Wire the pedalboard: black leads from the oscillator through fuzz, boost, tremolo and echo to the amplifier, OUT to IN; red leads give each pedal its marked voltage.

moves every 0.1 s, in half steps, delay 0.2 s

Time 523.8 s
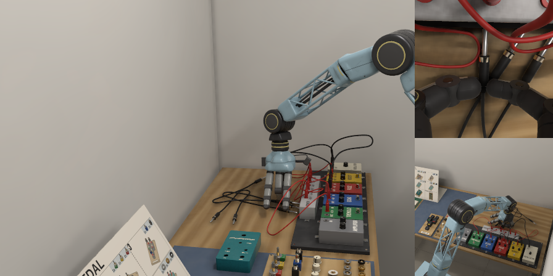C515 R556677668500599483471484406005t500484658i530619662m500513659r470625657e631548617

Rm500501501
R500500500
hold
hold
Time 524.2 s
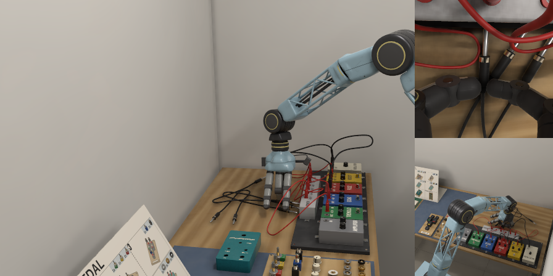C515 R556677668500599483471484406005t500484658i530619662m500513660r470625657e631548617

hold
R498500501
Rm500501501
hold
Rt500501500m500498500
Rt500505501m500494500
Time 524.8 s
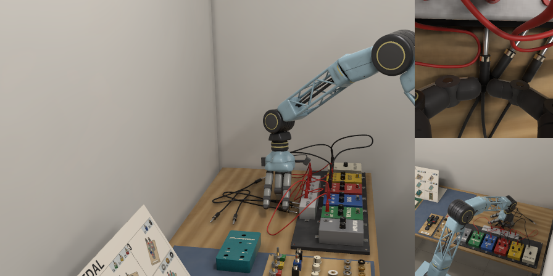C515 R556677668500599483471484406006t500484657i530619662m500514660r470625657e631548617

hold
Rt500500499m500498498
Rt500502497i500504497m500494495r500496503
Rt500504495i500499501m500490493r500493506
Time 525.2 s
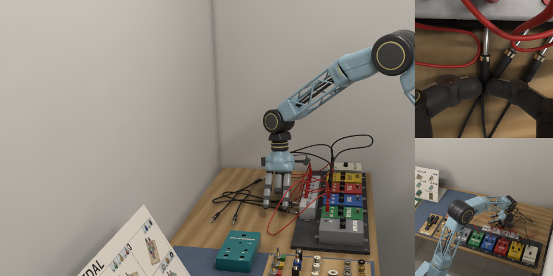C515 R556677668500599483471484406004t500486659i530619662m500513662r470625657e631548617

Rt500506496i500495504r500493506
Rt500507496i500491507r500492506
Ri500491506r500492506
Ri500494505r500492506
